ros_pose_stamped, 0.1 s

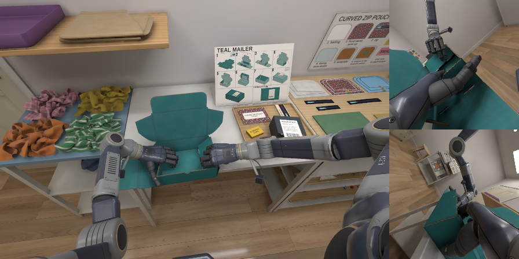R 480 -105 863, 41 44 -79, -23 90 38, 47, tips 15 0 124, 24 65 126, 6 60 125, -10 40 66, -22 40 59. L 501 72 809, 3 -24 -97, 5 97 -24, 15, tips 113 -54 54, 23 -82 105, 5 -86 107, -13 -78 106, -32 -69 91. Base. Head -7 49. Camera 109 -10 1488, 66 -8 -75, -12 -99 0
right_pose: {position: {x: 0.4795, y: -0.1051, z: 0.8633}, orientation: {x: -0.066, y: 0.945, z: 0.219, w: 0.234}}
right_gripper: {position: 0.0473}
right_thumb: {thumb_x: 0.0146, thumb_y: 0.0005, thumb_z: 0.1240}
right_index: {index_x: 0.0237, index_y: 0.0654, index_z: 0.1258}
right_middle: {middle_x: 0.0060, middle_y: 0.0601, middle_z: 0.1253}
right_ring: {ring_x: -0.0098, ring_y: 0.0404, ring_z: 0.0658}
right_little: {little_x: -0.0217, little_y: 0.0395, little_z: 0.0594}
left_pose: {position: {x: 0.5012, y: 0.0724, z: 0.8094}, orientation: {x: 0.025, y: 0.992, z: -0.120, w: 0.019}}
left_gripper: {position: 0.0151}
left_thumb: {thumb_x: 0.1127, thumb_y: -0.0538, thumb_z: 0.0535}
left_index: {index_x: 0.0229, index_y: -0.0817, index_z: 0.1046}
left_middle: {middle_x: 0.0048, middle_y: -0.0861, middle_z: 0.1069}
left_ring: {ring_x: -0.0134, ring_y: -0.0777, ring_z: 0.1057}
left_little: {little_x: -0.0319, little_y: -0.0686, little_z: 0.0911}
base: {forward: 0.0000, left: 0.0000, turn_left: 0.000}
head: {pan: -0.120, tilt: 0.849}

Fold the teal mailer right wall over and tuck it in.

right_pose: {position: {x: 0.4801, y: -0.1081, z: 0.8659}, orientation: {x: -0.068, y: 0.943, z: 0.228, w: 0.234}}
right_gripper: {position: 0.0433}
right_thumb: {thumb_x: 0.0148, thumb_y: 0.0025, thumb_z: 0.1242}
right_index: {index_x: 0.0237, index_y: 0.0658, index_z: 0.1257}
right_middle: {middle_x: 0.0060, middle_y: 0.0551, middle_z: 0.1253}
right_ring: {ring_x: -0.0098, ring_y: 0.0403, ring_z: 0.0658}
right_little: {little_x: -0.0213, little_y: 0.0396, little_z: 0.0587}
left_pose: {position: {x: 0.4999, y: 0.0712, z: 0.8001}, orientation: {x: 0.017, y: 0.994, z: -0.110, w: 0.015}}
left_gripper: {position: 0.0005}
left_thumb: {thumb_x: 0.1074, thumb_y: -0.0616, thumb_z: 0.0589}
left_index: {index_x: 0.0230, index_y: -0.0806, index_z: 0.1049}
left_middle: {middle_x: 0.0050, middle_y: -0.0846, middle_z: 0.1084}
left_ring: {ring_x: -0.0133, ring_y: -0.0776, ring_z: 0.1058}
left_little: {little_x: -0.0321, little_y: -0.0692, little_z: 0.0914}
head: {pan: -0.117, tilt: 0.848}
